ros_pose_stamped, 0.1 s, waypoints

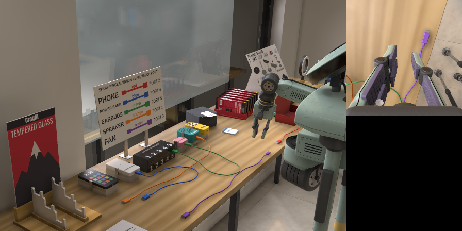R 526 -292 101, 16 -12 -98, -97 -19 -14, 25. Base. Camera -202 1342 830, 55 -76 -35, -80 -59 1
pose: {position: {x: 0.5258, y: -0.2920, z: 0.1015}, orientation: {x: -0.763, y: 0.638, z: -0.102, w: 0.007}}
gripper: {position: 0.0245}
base: {forward: 0.0000, left: 0.0000, turn_left: 0.000}

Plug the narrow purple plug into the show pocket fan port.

pose: {position: {x: 0.5142, y: -0.2996, z: 0.0958}, orientation: {x: -0.743, y: 0.666, z: -0.064, w: 0.004}}
base: {forward: 0.0003, left: 0.0007, turn_left: 0.000}
